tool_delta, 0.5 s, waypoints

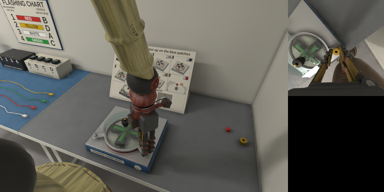R -11 518 380, 0 100 0, 50 0 -87, 25. Base. Camera 1393, -2 61 79, 100 3 0

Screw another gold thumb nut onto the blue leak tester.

R500500503500500632475
